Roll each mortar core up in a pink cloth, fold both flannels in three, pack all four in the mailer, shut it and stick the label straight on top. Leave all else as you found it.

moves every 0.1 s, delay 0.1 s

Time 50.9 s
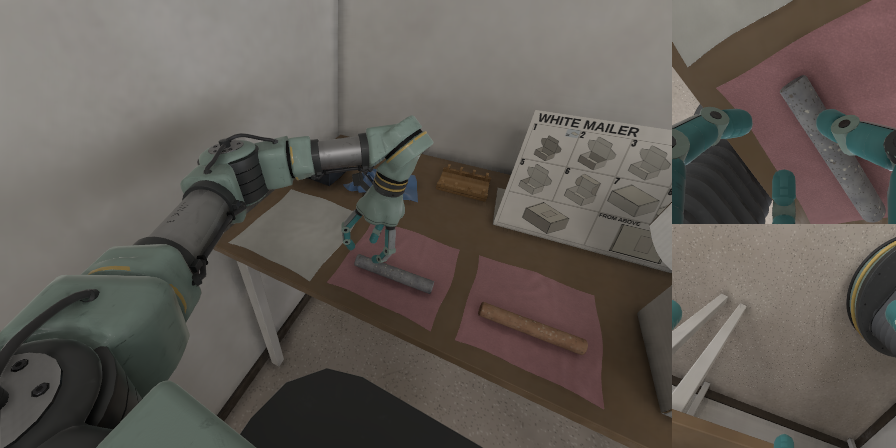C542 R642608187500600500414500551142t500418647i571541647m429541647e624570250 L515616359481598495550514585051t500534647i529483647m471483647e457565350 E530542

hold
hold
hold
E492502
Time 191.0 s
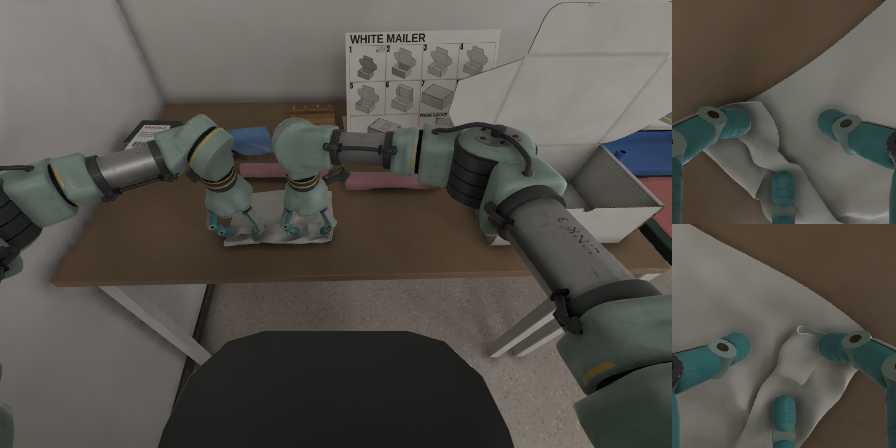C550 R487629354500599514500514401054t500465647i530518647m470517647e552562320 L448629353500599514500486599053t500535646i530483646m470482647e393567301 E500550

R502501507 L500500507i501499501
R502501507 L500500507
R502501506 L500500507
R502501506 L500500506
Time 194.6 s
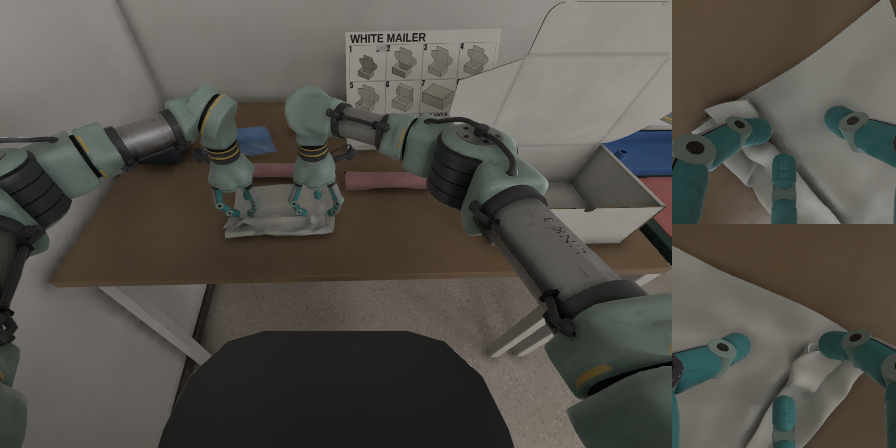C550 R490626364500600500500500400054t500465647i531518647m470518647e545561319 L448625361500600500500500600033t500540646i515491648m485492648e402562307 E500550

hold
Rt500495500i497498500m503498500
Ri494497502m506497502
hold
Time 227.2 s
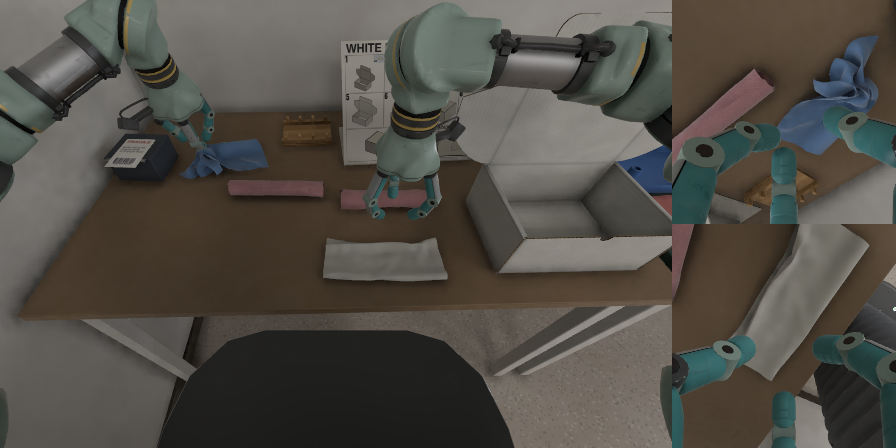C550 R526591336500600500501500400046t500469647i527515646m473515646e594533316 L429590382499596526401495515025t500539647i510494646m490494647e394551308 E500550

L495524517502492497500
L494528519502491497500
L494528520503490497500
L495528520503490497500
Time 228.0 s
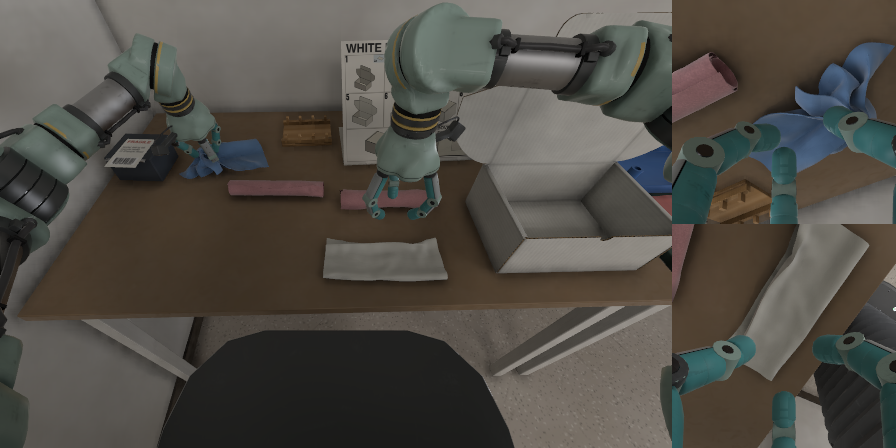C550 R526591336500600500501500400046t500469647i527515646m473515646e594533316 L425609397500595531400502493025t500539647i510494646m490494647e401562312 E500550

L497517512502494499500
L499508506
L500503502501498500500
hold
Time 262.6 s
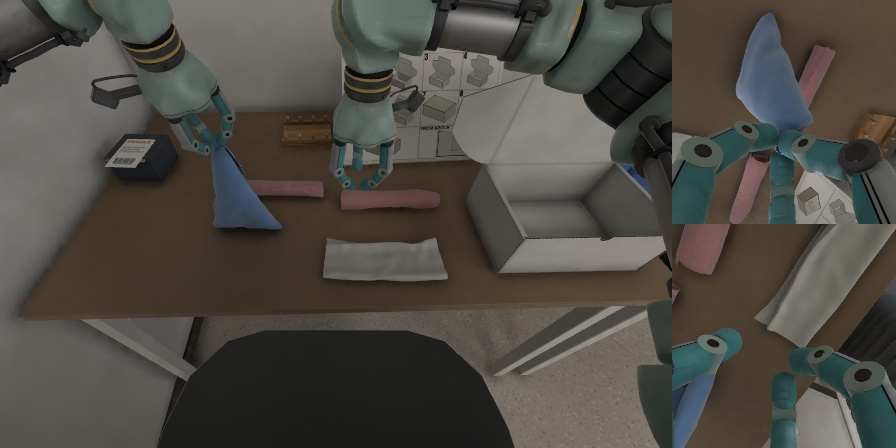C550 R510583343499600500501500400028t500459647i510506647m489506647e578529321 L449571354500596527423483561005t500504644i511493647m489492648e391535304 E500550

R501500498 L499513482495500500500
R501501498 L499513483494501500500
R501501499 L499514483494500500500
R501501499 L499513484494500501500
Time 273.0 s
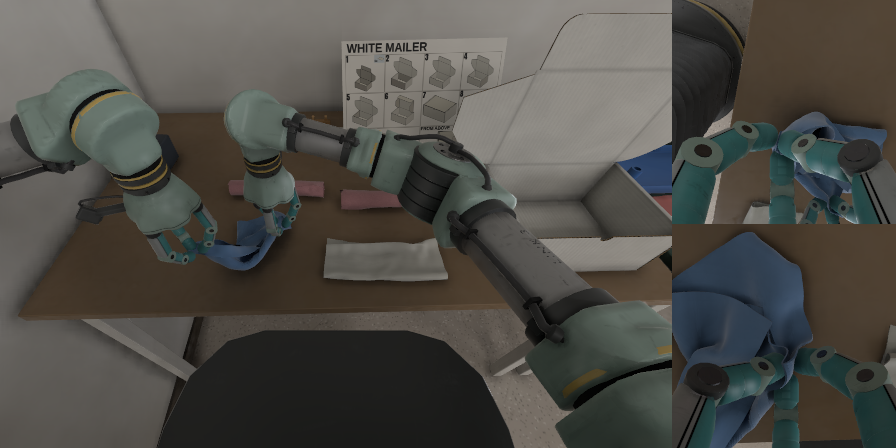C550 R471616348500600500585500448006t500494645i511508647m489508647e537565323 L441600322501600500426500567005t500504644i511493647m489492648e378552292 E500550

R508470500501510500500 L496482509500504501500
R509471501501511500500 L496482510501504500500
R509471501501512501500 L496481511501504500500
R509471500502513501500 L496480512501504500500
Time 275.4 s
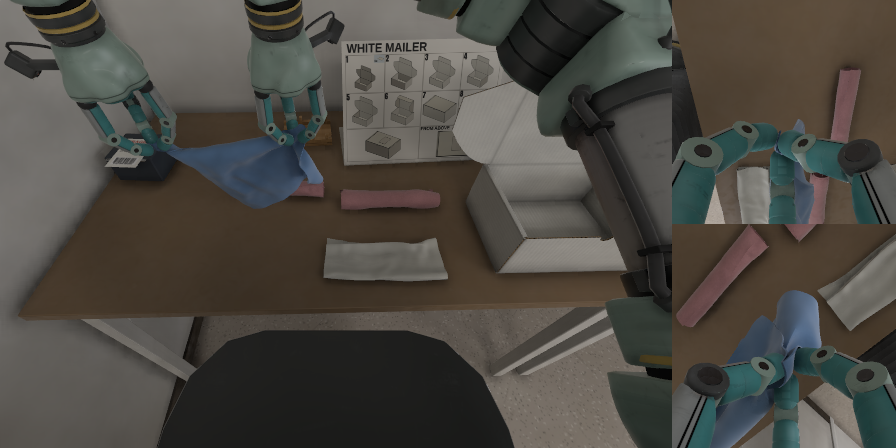C550 R484564350500599517527517405005t500495645i511508647m489508647e551519320 L432564344500599514449488585005t500504644i511493647m489492648e382528293 E500550

hold
hold
hold
hold
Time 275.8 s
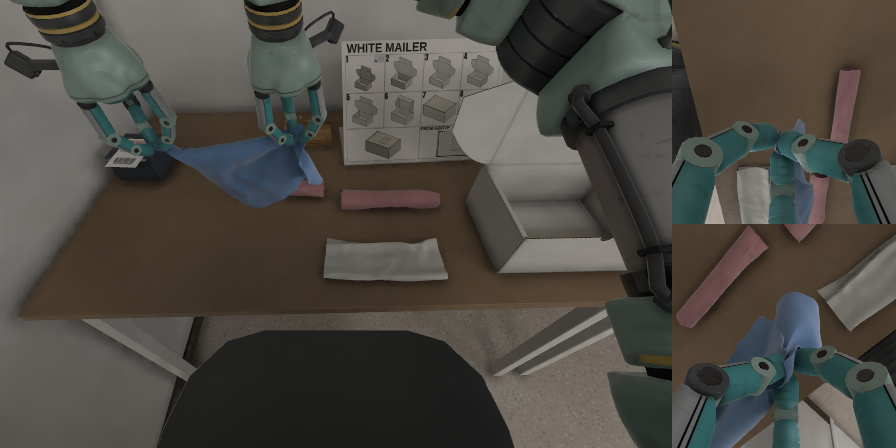C550 R485564351500599517527517405005t500495645i511508647m489508647e551519320 L432564344500599514449488585005t500504644i511493647m489492648e382528293 E500550

hold
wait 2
R499499502501499500500 L499499500500500501500
R496499506502498500500 L496499502501500502500
R492500511503497500500 L492500505501500503500
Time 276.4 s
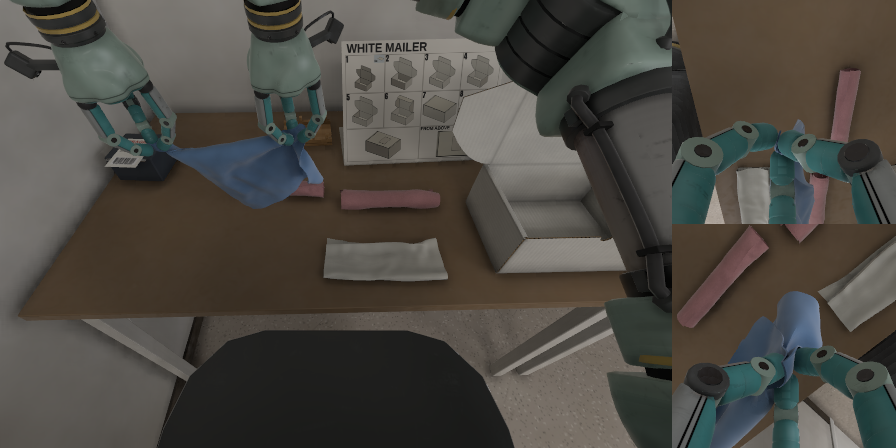C550 R484564351500598518528517405005t500495645i511508647m489508647e551519320 L432564344499599514449488585005t500504644i511493647m489492648e382528293 E500550

R490501515504496499500 L489500507501501504500
R489501518505495499500 L487501508501501505500
R488502518505494499500 L486501508502501505500
R488503518506494499500 L487503507502500505500
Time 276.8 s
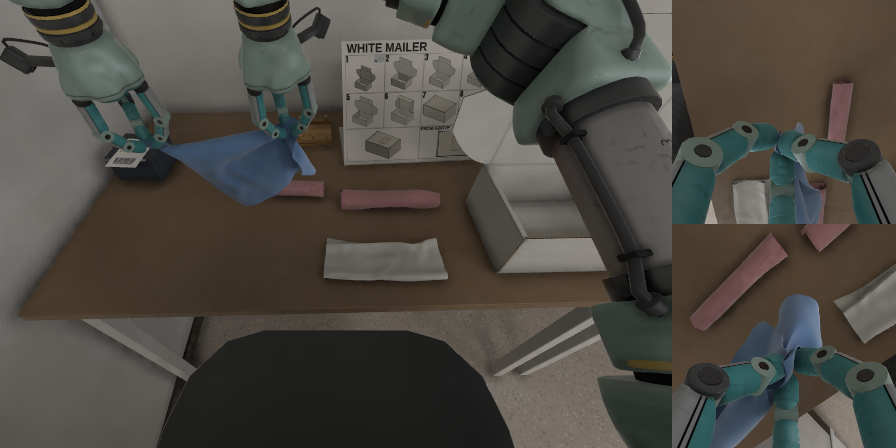C550 R480565357500598522533521408005t500495645i511508647m489508647e546521321 L427565347495599515451484585005t500504644i511493647m489492648e382527292 E500550

R488504518506494499500 L487504507502500505500
R488505518506495499500 L488505507501500505500
R488506517505495499500 L488505507501500505500
R490507515505496499500 L490506506501500505500
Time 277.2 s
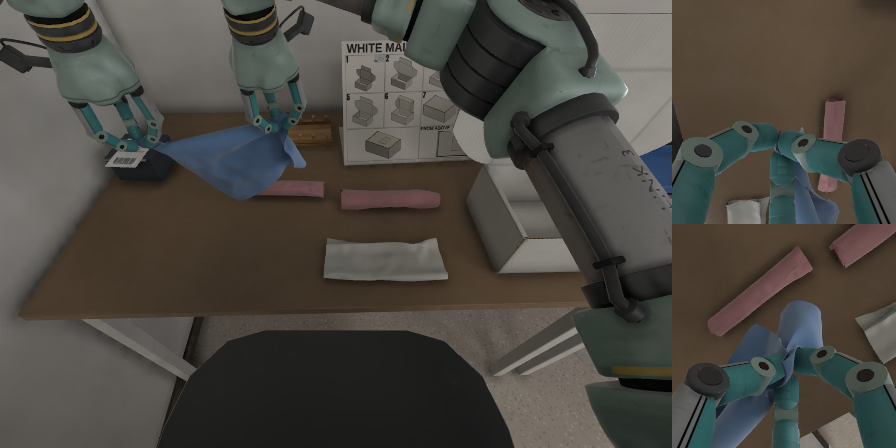C550 R475567364500596528539526412005t500495645i511508647m489508647e540525321 L422567350489598517452480585005t500504644i511493647m489492648e381527292 E500550

R491506512505496499500 L492506505501499505500
R493507510505496499500 L494507503501499504500
R493507509504497499500 L495508503501499504500
R494509509504497499500 L495509502501498503500
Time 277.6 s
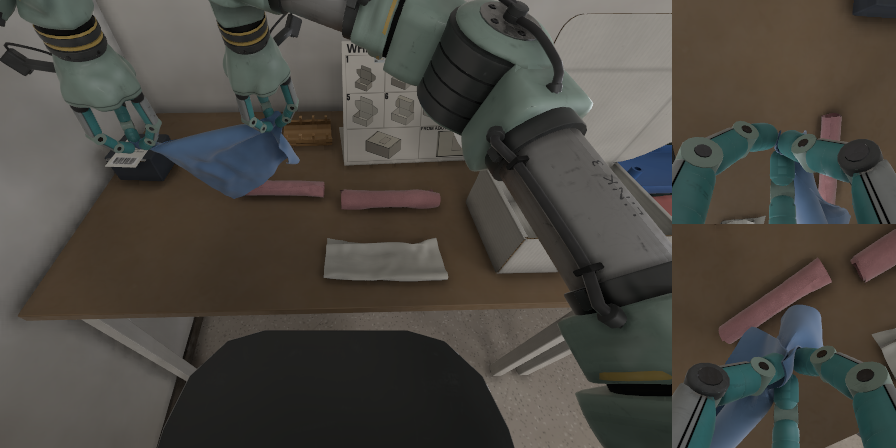C550 R472570369500594533544530415005t500495645i511508647m489508647e535529321 L419570352484597517452477585005t500504644i511493647m489492648e382527292 E500550

R494510508503497499500 L495510502500498503500
R496511506503497500500 L496511501500498502500
R497512504502498500500 L498512500500498502500
R500513499501498500500 L500512497500498501500
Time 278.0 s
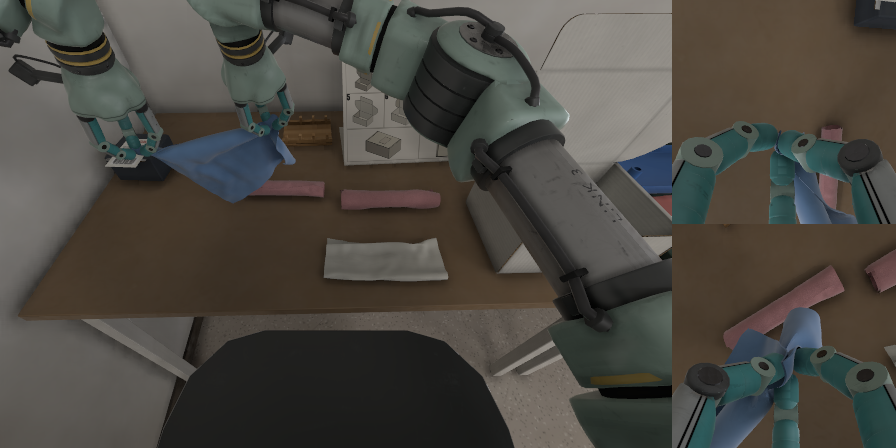C550 R469574372500593537547532418005t500495645i511508647m489508647e533533321 L417574353480597517451475584005t500504644i511493647m489492648e381529292 E500550

R501513495 L501512494
R503512492499499500500 L502512491499499500500
R503511491498499499500 L503511489498499500500
R504510490498499499500 L504511488497499500500
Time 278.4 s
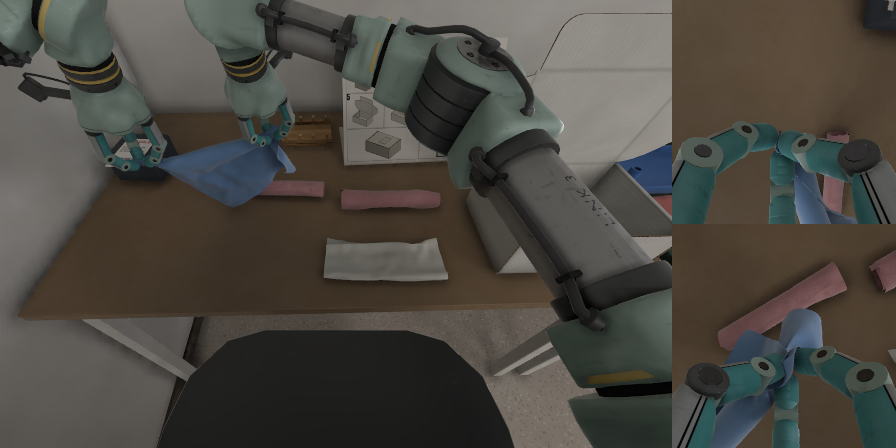C550 R469579371499593536549532419005t500495645i511508647m489508647e534536322 L417579351479596516450475583005t500504644i511493647m489492648e380532292 E500550

R503511489498499500500 L505511488
R504512489497500500500 L505511488498499500500
R504513489497500500500 L505512488498499500500
R505513489497500500500 L505513487497499500500
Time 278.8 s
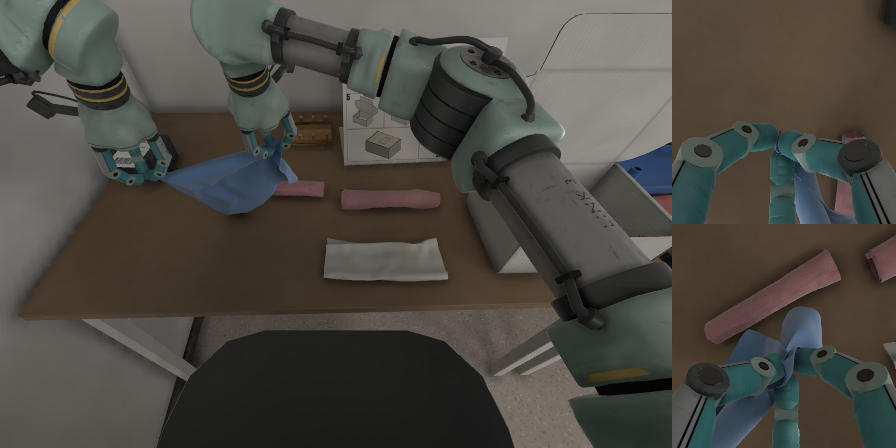C550 R470584368500594533550529418005t500495645i511508647m489508647e536539323 L418583347479597513449478583005t500504644i511493647m489492648e380534292 E500550

R505512488497499500500 L505513487497499500500
R506512488497499500500 L506512487497499500500
R506512488497499500500 L505512488497499500500
R505508491 L504508491
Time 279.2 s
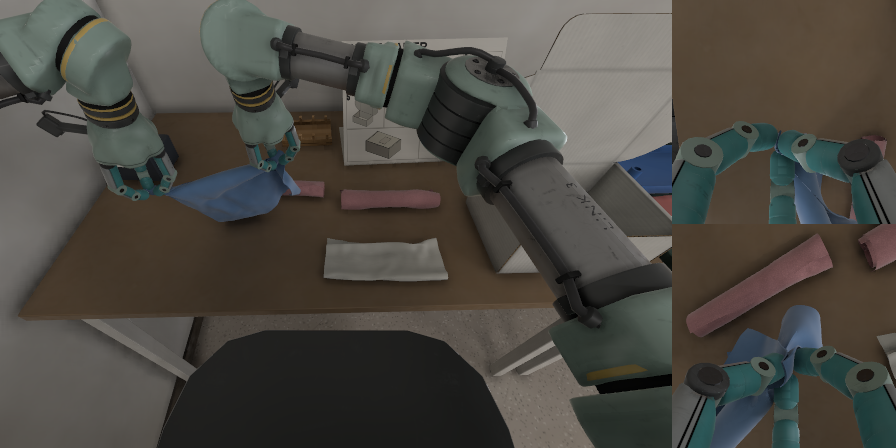C550 R472588364499595530550526418005t500495645i511508647m489508647e538541324 L420589343479597509448481583005t500504644i511493647m489492648e379536292 E500550

hold
hold
hold
hold
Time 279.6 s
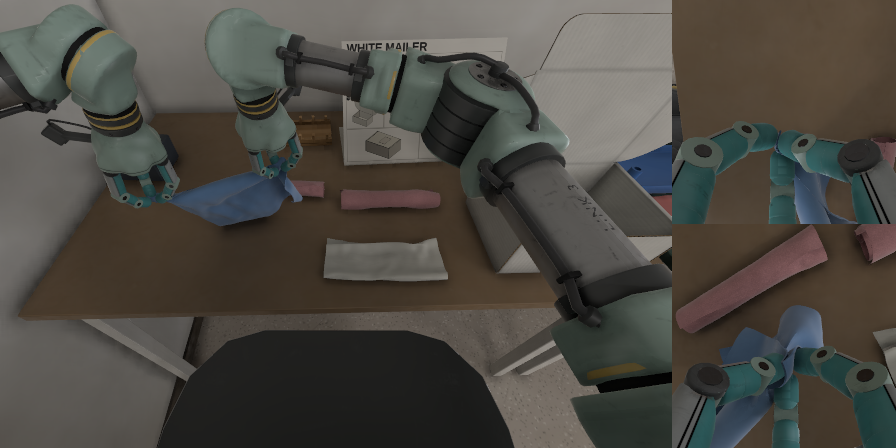C550 R472590363499596529551525417005t500495645i511508647m489508647e540543324 L420590342479597508447482583005t500504644i511493647m489492648e379538292 E500550

hold
hold
hold
hold
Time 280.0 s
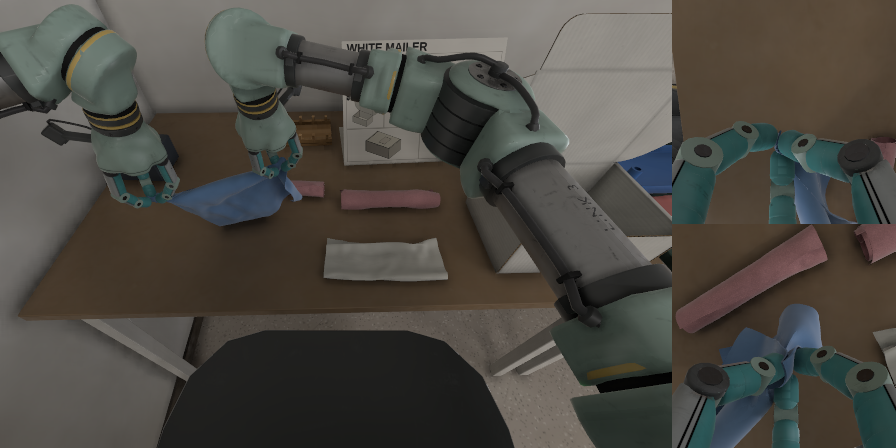C550 R472590363499596529551525417005t500495645i511508647m489508647e540543324 L420590342479597508447482583005t500504644i511493647m489492648e379538292 E500550

R502503495499500500500 L503503495499500500500
R504508491498500500500 L505508491
R506512488497500500500 L506512488498499500500
R507513487497500500500 L506512487497499500500
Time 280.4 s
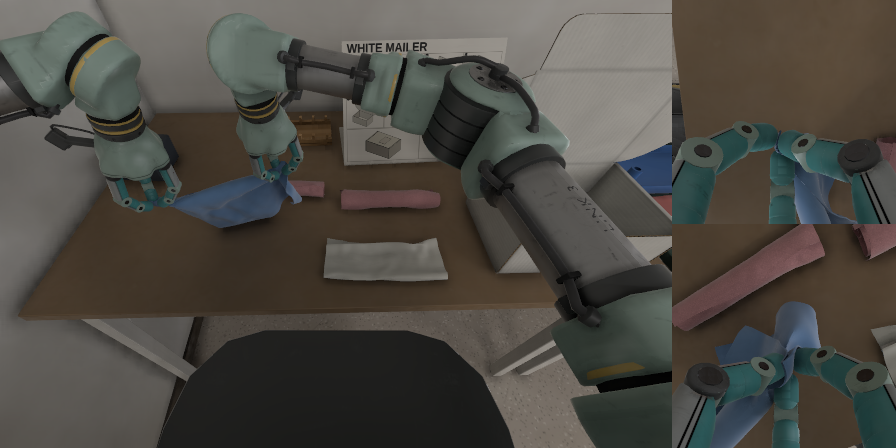C550 R473592361500596527551524417005t500495645i511508647m489508647e540543324 L421592340479598507447483583005t500504644i511493647m489492648e379539292 E500550

R507513487497500500500 L506512487497499500500
R506513487497500500500 L506512487497499500500
R506512488497500500500 L506512487497499500500
R506512487497500500500 L506512487497499500500
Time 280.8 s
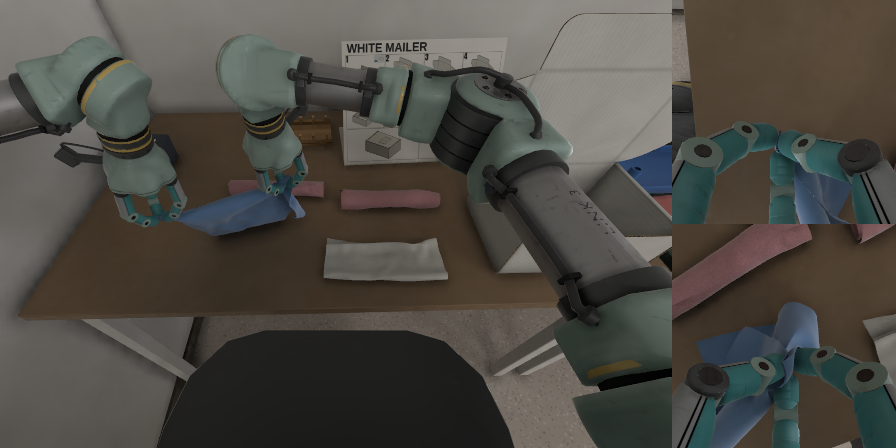C550 R475597357500597524551521416005t500495645i511508647m489508647e543546325 L423597336479598503446486583005t500504644i511493647m489492648e378541292 E500550

R506513488497500500500 L506513487497500500500
R506513488497500500500 L506513488497500500500
R506513488 L506513488497499500500
R505513488498499500500 L506513488497499500500
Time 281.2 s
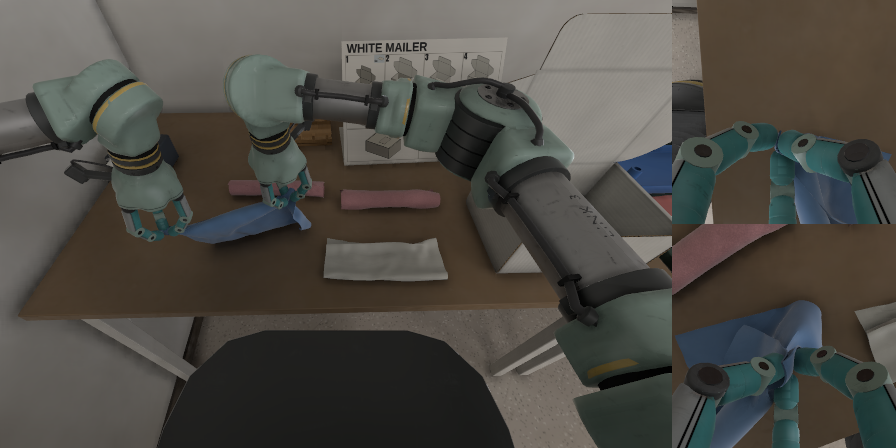C550 R477602353500598521551518416005t500495645i511508647m489508647e545549326 L424602332479598499446489583005t500504644i511493647m489492648e379544293 E500550

R505513488498499500500 L506513488497499500500
R506513488497499500500 L506513488497499500500
R506513489 L506513488497499500500
R506513489498500500500 L506513488497499500500
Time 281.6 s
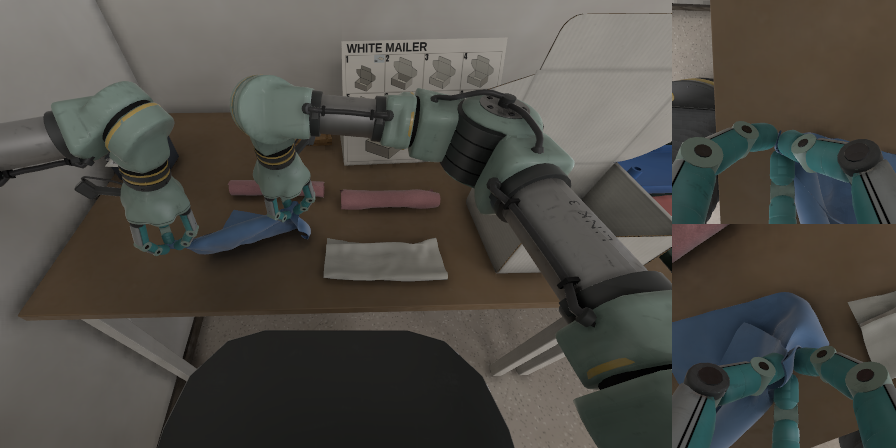C550 R478607349500598518552515416005t500495645i511508647m489508647e548552326 L426608328479598495445492583005t500504644i511493647m489492648e379547294 E500550

R505514488498500500500 L506513488497499500500
R505513488498500500500 L506513488497499500500
R506513489498500500500 L506513488497499500500
R506513489498500500500 L506513488497500500500
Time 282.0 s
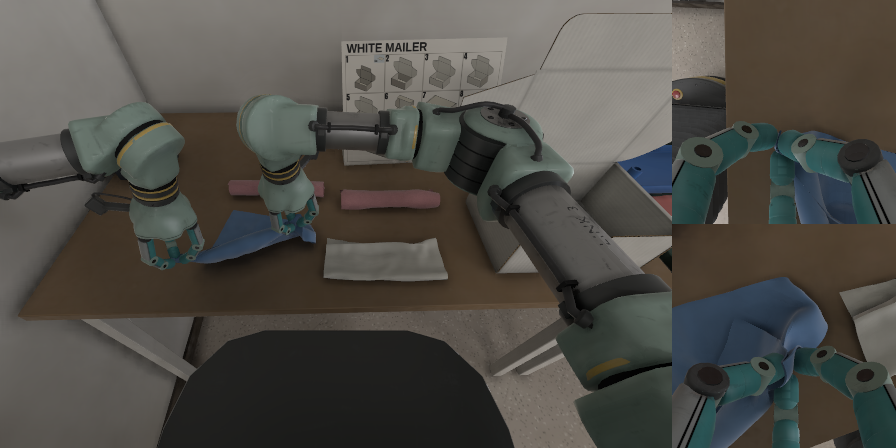C550 R480613345500599516552513416005t500495645i511508647m489508647e549555326 L428613324479597491444495582005t500504644i511493647m489492648e379551294 E500550

R506514489498500500500 L506514488497500500500
R506514488498499500500 L505514488497499500500
R506513489498499500500 L505514488497499500500
R506513489 L506513489497499500500
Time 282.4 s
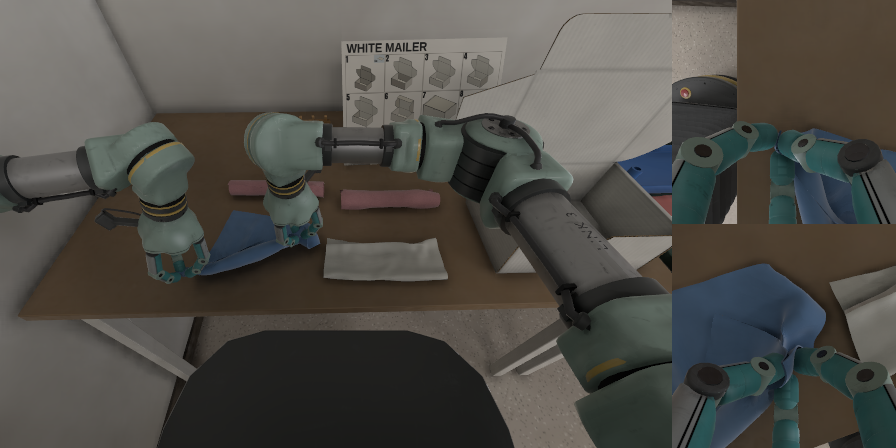C550 R482618342500599513552511415005t500495645i511508647m489508647e551559326 L430618320480597488443498582005t500504644i511493647m489492648e380554295 E500550

R505513489498500500500 L506513489497499500500
R505513489 L506513489497499500500
R505511490 L505511490
R504509492499500500500 L504508492498500500500
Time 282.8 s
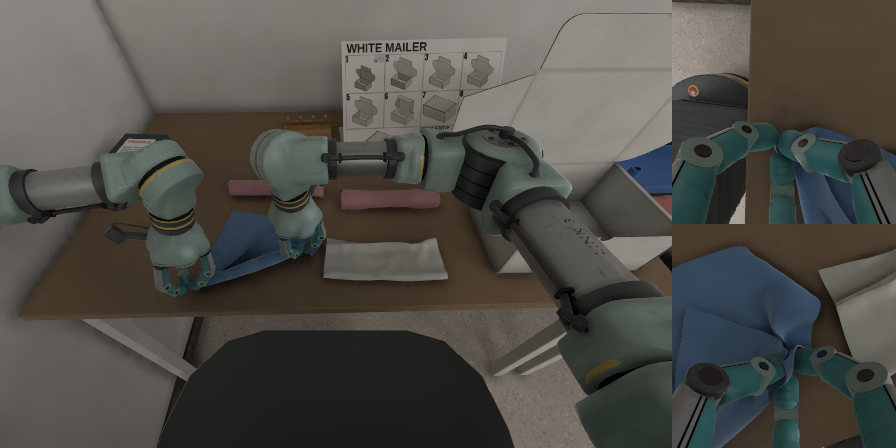C550 R483623338500599511552510415005t500495645i511508647m489508647e553562326 L432623316480597484442502581005t500504644i511493647m489492648e381558295 E500550

R503504495
L501501497
hold
hold
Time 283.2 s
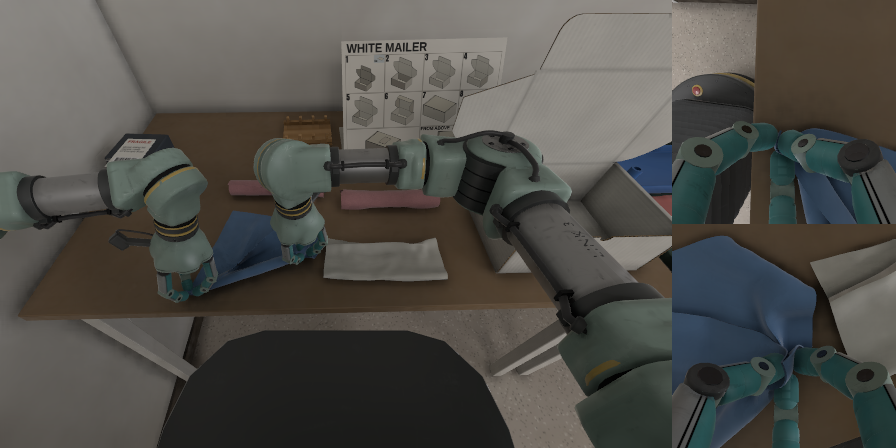C550 R484625337500599510552509415006t500495645i511508647m489508647e554564325 L432625315480596482442503581005t500504644i511493647m489492648e381560296 E500550

hold
R500499498503501500500 L500499498
R499500497505501501500 L499499498
R497500495509503501500 L498499496501501500500
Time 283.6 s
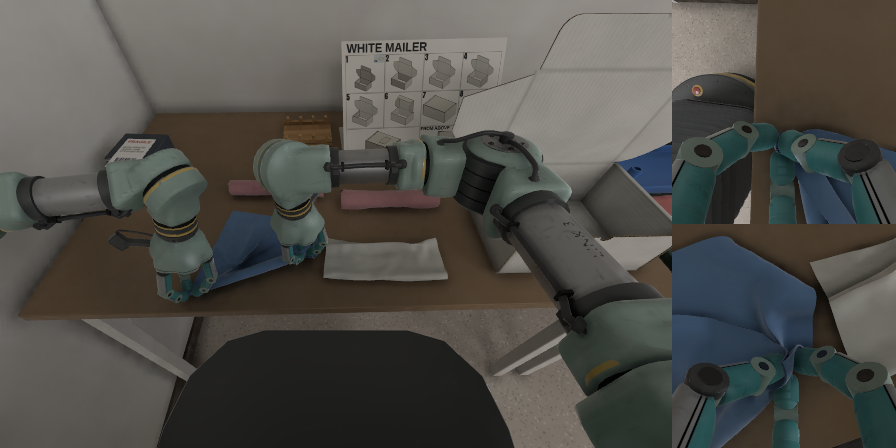C550 R484625337500599512552510415006t500495645i511508647m489508647e554564325 L432625314480596482442503581005t500504644i511493647m489492648e381560295 E500550

R496501494511504502500 L496499495501502500500
R495501493513505502500 L496500494501503500500
R494501493514505502500 L495500494
R494501493514505501500 L496500494501502500500
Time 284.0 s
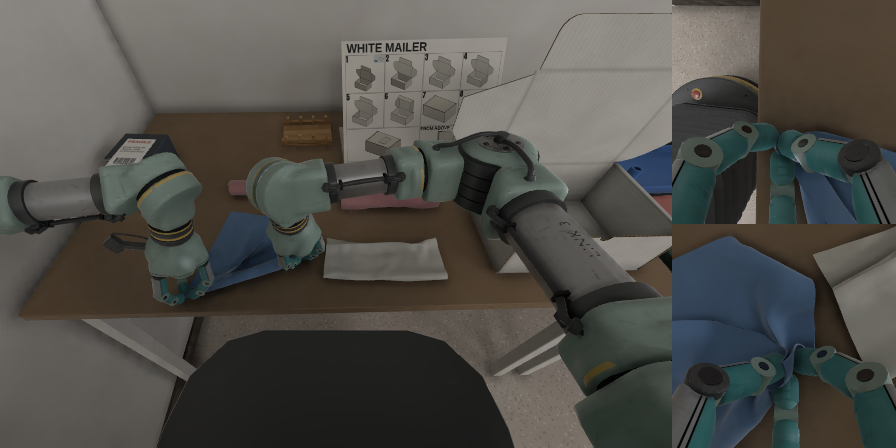C550 R482626335499597525547523415006t500495645i511508647m489508647e553564325 L430626313480597484444502583005t500504644i511493647m489492648e380560294 E500550

R495501493514505501500e488503499 L495499495501502500500
R495501493513504502500e486504498 L496499495501502500500
R495502493513504502500 L496499495500502500500
R496501495511504502500 L497500495500502500500
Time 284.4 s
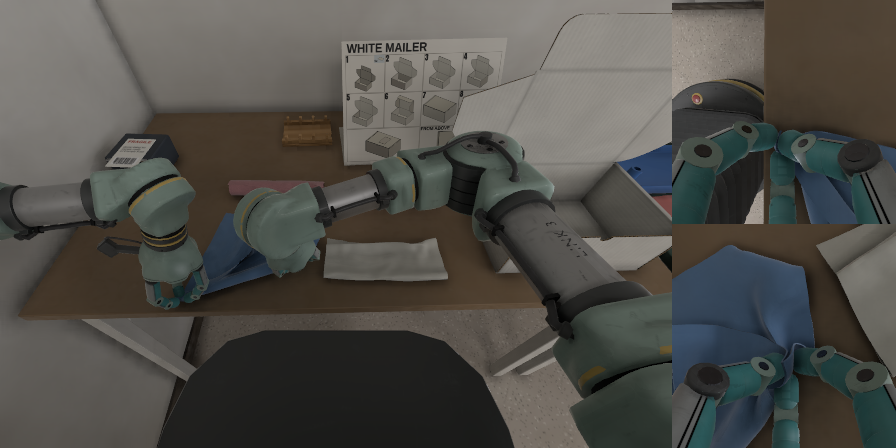C550 R480627334499591541542538417006t500495645i511508647m489508647e549564325 L429626312479597485446501584005t500504644i511493647m489492648e378560292 E500550

R497501495509503501500 L497500496500502500500
hold
hold
hold
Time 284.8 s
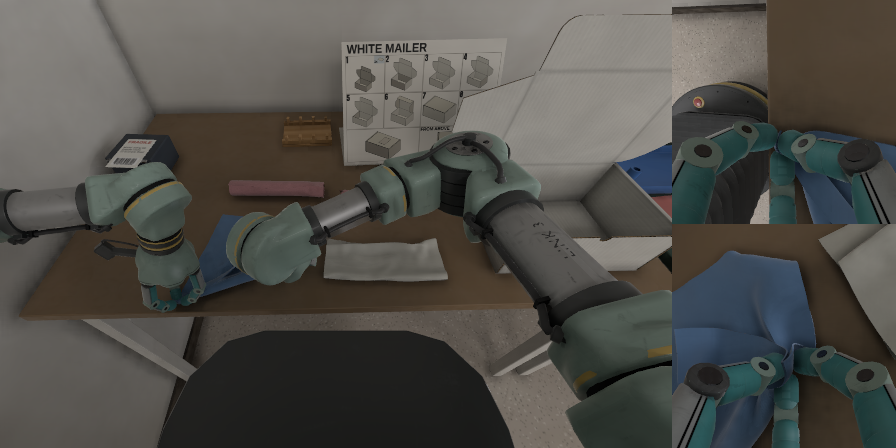C550 R477629334498587550540546421006t500495645i511508647m489508647e543565327 L426628310480597485446502584005t500504644i511493647m489492648e376561290 E500550

hold
hold
Rt500490502i502499499m498499499 Lt500511503i502500499m499501499
Rt500479502i510504499m489504499 Lt500523503i510496499m491496499
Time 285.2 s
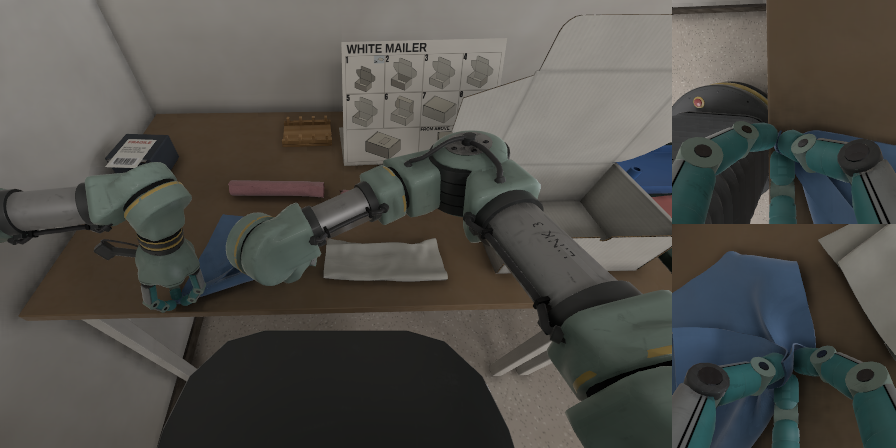C550 R477629334498587550540546421006t500494645i511508647m489508647e543565327 L426628310479597485446502584005t500504644i511493647m489492648e375561289 E500550

Rt500473501i517507499m483507499 Lt500530501i515492499m484492498
Rt500484500i512506500m488506500 Lt500516500i511494500m488493499
Rt500496500m495503501 Lt500503499m494497500
Rt500502500i501501500m498502501
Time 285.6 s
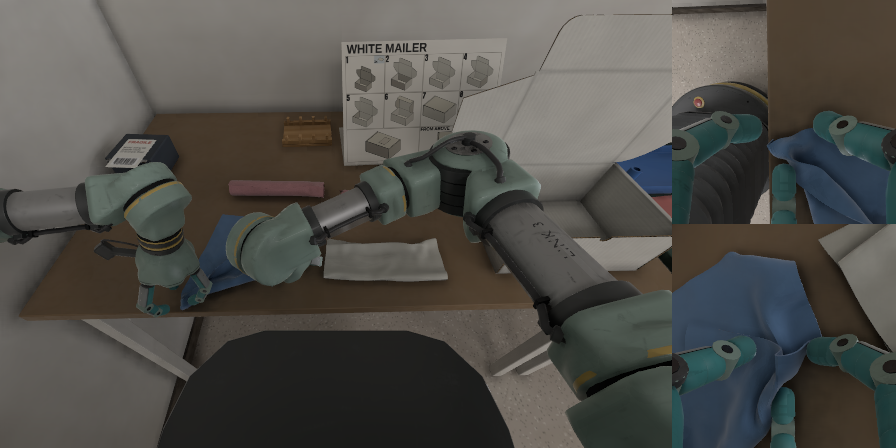C550 R477629334498587550540546421041t500469646i524513646m477513646e543565327 L426628310480597485446502584042t500532646i523487646m476486646e375561289 E500550

Lt500497500
Rt500501500
Rm498503501
L501498499
R501498499 L501497499
R501497499m497503501
